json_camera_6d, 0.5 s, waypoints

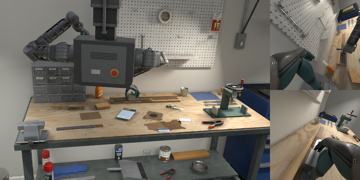R -29 48 2210, -12 81 57, 97 -2 23, 69, tips 15 4 124, 24 89 125, 6 89 125, -10 40 66. L -375 -341 1983, -6 93 35, -52 27 -81, 96, tips 15 12 123, 21 -106 124, 4 -106 125, -13 -107 122. Base. Camera 877, 6 -94 -35
{"right": {"position": [-0.029, 0.048, 2.210], "rotation": [-0.193, -0.586, 0.787, 0.974, -0.015, 0.227], "gripper": 0.069, "thumb": [0.015, 0.004, 0.124], "index": [0.024, 0.089, 0.125], "middle": [0.006, 0.089, 0.125], "ring": [-0.010, 0.040, 0.066]}, "left": {"position": [-0.375, -0.341, 1.983], "rotation": [0.853, 0.231, -0.468, -0.519, 0.272, -0.811], "gripper": 0.096, "thumb": [0.015, 0.012, 0.123], "index": [0.021, -0.106, 0.124], "middle": [0.004, -0.106, 0.125], "ring": [-0.013, -0.107, 0.122]}, "base": [0.000, 0.000, 0.000]}

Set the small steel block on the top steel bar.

{"right": {"position": [-0.027, 0.020, 2.198], "rotation": [-0.193, -0.586, 0.787, 0.974, -0.015, 0.228], "gripper": 0.079, "thumb": [0.015, -0.001, 0.124], "index": [0.024, 0.094, 0.125], "middle": [0.006, 0.094, 0.125], "ring": [-0.010, 0.040, 0.065]}, "left": {"position": [-0.375, -0.341, 1.983], "rotation": [0.853, 0.231, -0.468, -0.519, 0.271, -0.811], "gripper": 0.096, "thumb": [0.015, 0.012, 0.123], "index": [0.021, -0.106, 0.124], "middle": [0.004, -0.106, 0.125], "ring": [-0.013, -0.107, 0.122]}, "base": [0.000, 0.000, 0.000]}
